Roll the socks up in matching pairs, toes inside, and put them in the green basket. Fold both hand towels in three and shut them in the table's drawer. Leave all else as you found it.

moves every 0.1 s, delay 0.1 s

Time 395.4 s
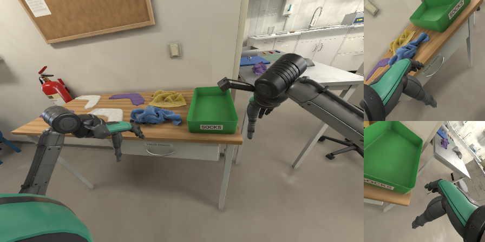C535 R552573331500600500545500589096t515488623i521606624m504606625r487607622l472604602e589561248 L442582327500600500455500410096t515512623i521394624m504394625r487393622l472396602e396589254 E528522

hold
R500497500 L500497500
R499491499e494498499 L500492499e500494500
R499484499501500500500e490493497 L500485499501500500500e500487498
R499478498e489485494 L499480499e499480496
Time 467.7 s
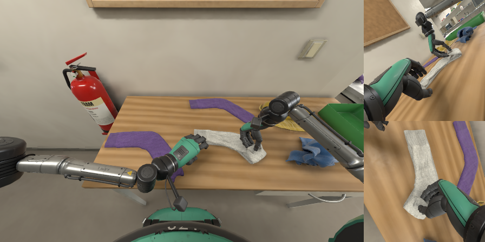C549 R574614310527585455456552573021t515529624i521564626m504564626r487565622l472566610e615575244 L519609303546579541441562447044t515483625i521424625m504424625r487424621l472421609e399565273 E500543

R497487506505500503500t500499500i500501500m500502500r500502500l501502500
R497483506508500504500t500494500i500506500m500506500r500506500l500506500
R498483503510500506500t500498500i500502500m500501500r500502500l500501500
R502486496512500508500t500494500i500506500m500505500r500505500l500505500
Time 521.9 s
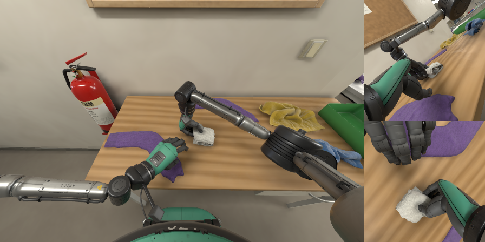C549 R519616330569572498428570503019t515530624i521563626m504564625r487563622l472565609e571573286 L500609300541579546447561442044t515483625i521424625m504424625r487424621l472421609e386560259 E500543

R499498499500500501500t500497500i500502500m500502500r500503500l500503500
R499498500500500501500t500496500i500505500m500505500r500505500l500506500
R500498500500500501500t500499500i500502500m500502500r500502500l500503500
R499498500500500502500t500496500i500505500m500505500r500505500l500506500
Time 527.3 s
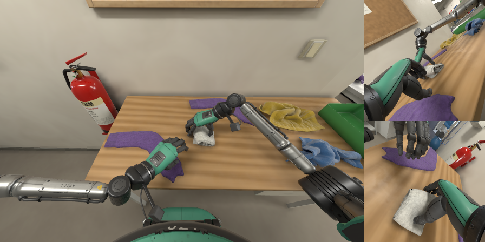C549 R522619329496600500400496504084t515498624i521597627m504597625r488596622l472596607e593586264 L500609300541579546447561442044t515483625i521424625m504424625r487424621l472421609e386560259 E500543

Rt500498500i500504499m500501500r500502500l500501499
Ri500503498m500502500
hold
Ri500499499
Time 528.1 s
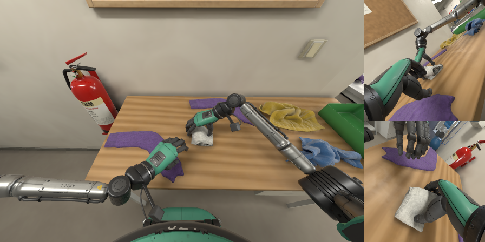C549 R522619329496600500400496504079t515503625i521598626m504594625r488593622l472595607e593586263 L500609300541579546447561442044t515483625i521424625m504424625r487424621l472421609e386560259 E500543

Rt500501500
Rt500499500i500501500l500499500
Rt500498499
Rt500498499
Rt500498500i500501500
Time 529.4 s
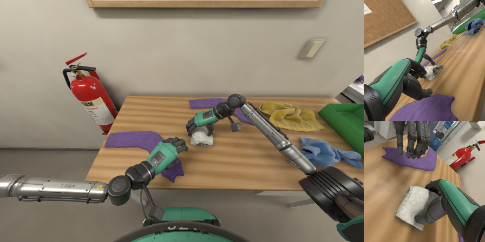C549 R522619329495600500400495504075t515503624i521593625m504591625r488592622l473593608e594586263 L500609300541579546447561442044t515483625i521424625m504424625r487424621l472421609e386560259 E500543

R501500499t500506500i500498500m500499500r500495500l500497501
R501500500t501510500i500497501m500498500l499499500
R501500500500501501500t501514500i500495501m500497500r500497500
R501500500t501512500i500494500m500496500r500497500l499499499
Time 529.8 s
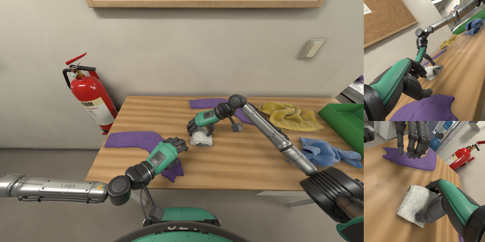C549 R523619329494600500400494504064t515510624i520589626m504588625r488587622l473586610e594586263 L500609300541579546447561442044t515483625i521424625m504424625r487424621l472421609e386560259 E500543

R501500500500500501500t500509499i500494499m500495499r500496500l499499499
R501500500t500508499i500494499m500494499r500494500l499498499
R501501500t500508499i500494500m500493500r500493500l499497498
R501500500i500494500m500494500r500494500l500496498
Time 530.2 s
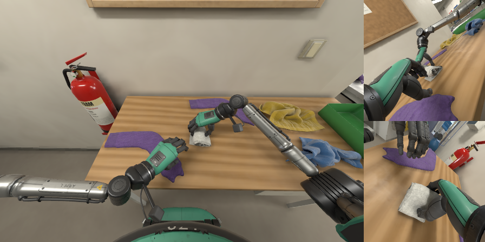C549 R523619329493600500400493504046t516521624i520581625m504582625r488581622l473581611e594586262 L500609300541579546447561442044t515483625i521424625m504424625r487424621l472421609e386560259 E500543

R501500500500500501500t500507499i500494500m500495500r500494500l500496499
R501500500t500504500m500495500r500495500l500496500
R501501500t500504500i500497500m500496500r500495500l500496500
R501501500500500501500t500501500m500496500r500496500l500496500
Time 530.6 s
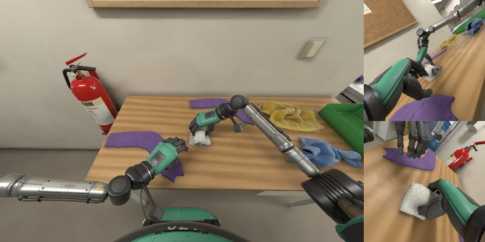C549 R523619329492600500400492504034t516526623i520575625m504575625r488574622l473575609e595586262 L500609300541579546447561442044t515483625i521424625m504424625r487424621l472421609e386560259 E500543

R501500500t500503500i500497500m500496500r500496500l500496500
R502500500t500502500
Rt500506499i500496499m500497500r500497500l500498500
R501501499500500501500t500506499i500496499m500497500l500498500
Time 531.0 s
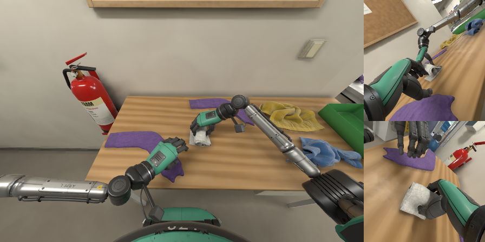C549 R524619329492600500400492504030t516528624i520573625m504572625r488569622l473571609e595586261 L500609300541579546447561442044t515483625i521424625m504424625r487424621l472421609e386560259 E500543

R501501500t500507498i500495499m500497499r500498500l500498500
Rt500507499i500495500m500497500r500498500l500498500
R501500500t500506499m500497500l500498500
Ri500496500m500497500r500498500l500498500
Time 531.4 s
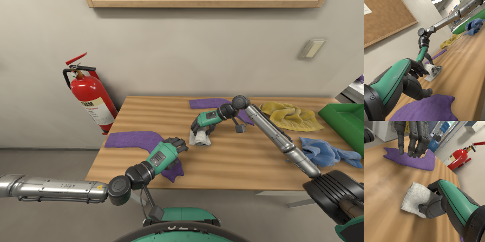C549 R524619329491600500401491504021t516533623i520569625m504569625r488567622l472569609e595586261 L500609300541579546447561442044t515483625i521424625m504424625r487424621l472421609e386560259 E500543

Rt500503499r500497500l500497500
Rt500501500i501498500
Rt500499501i501499500r500498500l500498500
Rt499499501
Rt499499500r500498500l500499500
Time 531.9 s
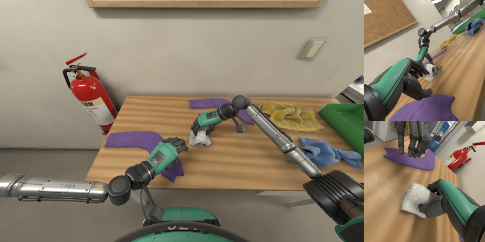C549 R524619329491600500401491504022t515531624i521568625m504567625r488563622l472565609e595586261 L500609300541579546447561442044t515483625i521424625m504424625r487424621l472421609e386560259 E500543

Ri500499500l500499500
hold
Rt500499500m500499500
R500498500501500499500t500499501r500502500l500502500
R500496500501500497500t500498501m500501501
R500493500500500495500t500504499i500497499m500499500r500499500l500499500
R499491500500500492500t500510498i500494499m500497500
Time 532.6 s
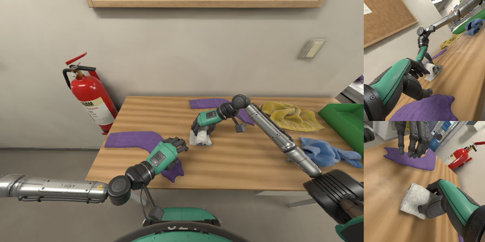C549 R525618329494600501400494504024t515529625i521568625m504568625r488564622l472566609e595586261 L500609300541579546447561442044t515483625i521424625m504424625r487424621l472421609e386560259 E500543

R499489500500500489500t501512497i499493499m500496499
R499488500499500488500r500498500l500499500
R499489500499500487500t500505498r500498500l500498500
R499492500499500487500t500502499i500497499r500498500
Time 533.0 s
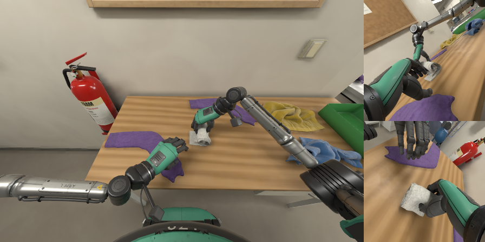C549 R525614329510600500401510504015t516535623i521564625m504565625r488562622l472563609e594583266 L500609300541579546447561442044t515483625i521424625m504424625r487424621l472421609e386560259 E500543

R499495500499500487500t500501500i500498500m500499500
R500497500499500486500t500501500i500499500
R500499500500499486500t500501500
R500500499500500487500t500501500r500499500
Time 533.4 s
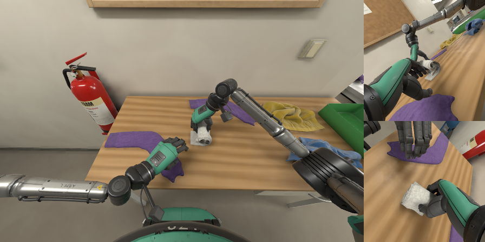C549 R526612329530595499405530504018t515532624i521564625m504565625r488560622l472562609e591580273 L500609300541579546447561442044t515483625i521424625m504424625r487424621l472421609e386560259 E500543

R501500499499500487500i500499500
R501500500499500487500t500501500
R501501500500500487500l500499500
R501502499500500487500
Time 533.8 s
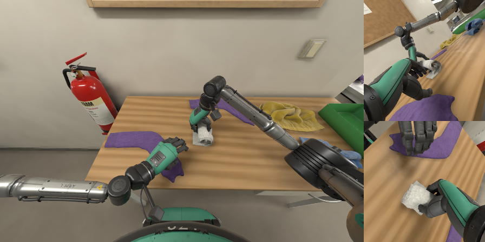C549 R527612329548588498412548504019t515531624i521565626m504565625r488560622l472562609e586577278 L500609300541579546447561442044t515483625i521424625m504424625r487424621l472421609e386560259 E500543

R502504500499500486500
R502507500499500487500
R502510500500500488500
R502511499500500490500t500501500
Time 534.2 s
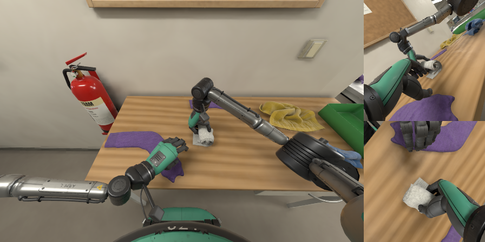C549 R528614329564577498423564503019t515531624i521564626m504565625r488560622l472561609e581575282 L500609300541579546447561442044t515483625i521424625m504424625r487424621l472421609e386560259 E500543

R502509499500499493500
R501506500500499496500r500499500
R501503500500500498500
hold
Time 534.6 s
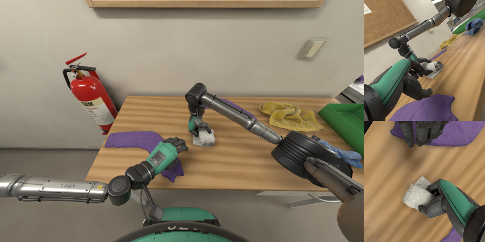C549 R529617329571570498430571503019t515530625i521564626m504564625r488559622l472561609e578575283 L500609300541579546447561442044t515483625i521424625m504424625r487424621l472421609e386560259 E500543

hold
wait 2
R500499500500500501500r500501500l500501500
R500499500499500503500t500497500i500503500m500503501r500507500l500506500
R501498500499500503500t500498500i500501500m500502501l500507500
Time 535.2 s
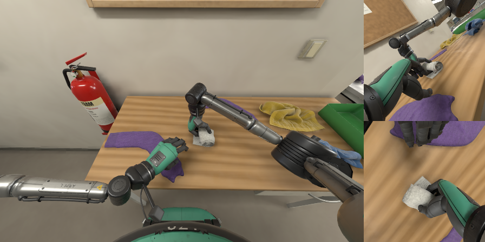C549 R529617329571571498429571503019t515530625i521564626m504564625r488560622l472562609e578575283 L500609300541579546447561442044t515483625i521424625m504424625r487424621l472421609e386560259 E500543

R501498500500500503500t500492500i500507500m500507500r500510500l500510500
R500498500500500503500t500498500i500501500m500503500r500503500l501503500
R500498499500500503500t500494500i500505500m500507500r500506500l501506500
R500497499500500503500t500499500i500501500m500504500r500502500l500502500
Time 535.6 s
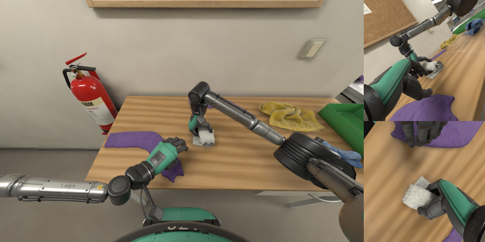C549 R529616329567574498426567503030t515524625i521569626m504569625r488568622l472570609e580575282 L500609300541579546447561442044t515483625i521424625m504424625r487424621l472421609e386560259 E500543

R500497500500500503500t500494500i500506500m500509500r500507500l500507500
R499497500500500503500t500499500i500501500m500503500r500501500l500501500
R499497500500501503500t500494500i500506500m500504500r500506500l500506500
R500497500500501504500t500499500i500502500m500499500r500502500l500502500
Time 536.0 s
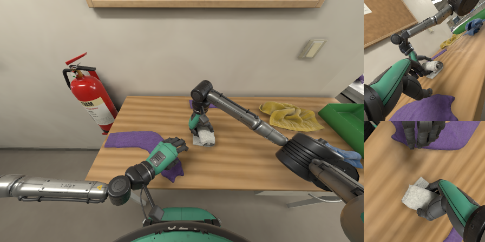C549 R529615329564577498423564503040t515520625i521573626m504576625r488574622l473575610e581576282 L500609300541579546447561442044t515483625i521424625m504424625r487424621l472421609e386560259 E500543

R500496500500500505500t500494500i500507500m500504500r500507499l500507500
R500495500500500506500t500499500i500501500m500501500r500501499l500501500
R500495500500500506500t500494500i500505500m500506500r500506500l500506500
R500495500500500507500t500498500i500501500m500501500r500501500l500501500
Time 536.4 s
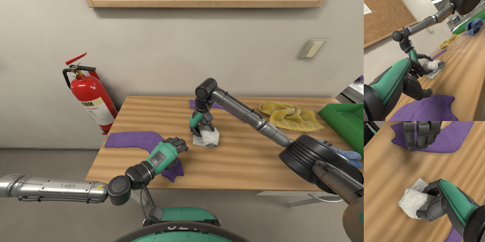C549 R529614329558582497418558503048t515516625i521578626m504578625r488579621l472581610e583576280 L500609300541579546447561442044t515483625i521424625m504424625r487424621l472421609e386560259 E500543

R499495500500500507500t500493500i500506500m500506500r500506500l500506499
R499495500501500507500t500498500i500501500m500501500r500501500l500501499
R499494500501500507500t500494500i500506500m500506500r500506500l500506499
R500494500500500507500t500497500i500503500m500503500r500503500l500503500
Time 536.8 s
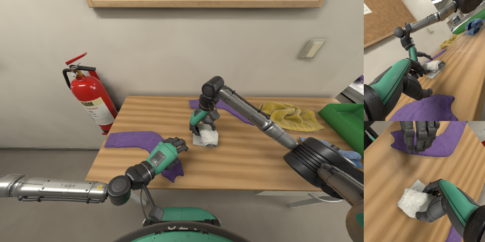C549 R528612329549587498413549503057t515511625i521582626m504583625r488583622l472585609e586577279 L500609300541579546447561442044t515483625i521424625m504424625r487424621l472421609e386560259 E500543

R500495500500500507500t500492500i500508500m500508500r500508500l500506499
R500496500500500507500t500496500i500504500m500504500r500504500l501502500
R501497500500500509500t500492500i500508500m500507500r500508500l500506498
R502498500500500511500t500495500i500504500r500504500
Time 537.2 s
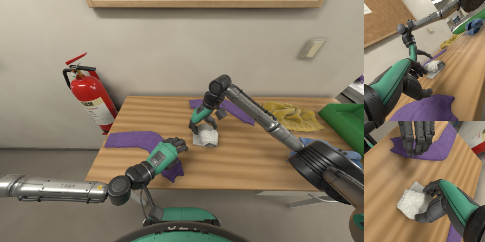C549 R527610329539592498408539503071t515504625i521590626m504590626r488590622l472592608e588577276 L500609300541579546447561442044t515483625i521424625m504424625r487424621l472421609e386560259 E500543

R503498499501500514500t501492499i500508499m500508499r500508500l500506497
R505498499501500516500t501495499i500505499m500505499r500505500
R506499500501500517500t500494500i500506500m500506500r500506500l500506497
R506499500500500516500t500497500i500502500m500502500r500502500l499504498
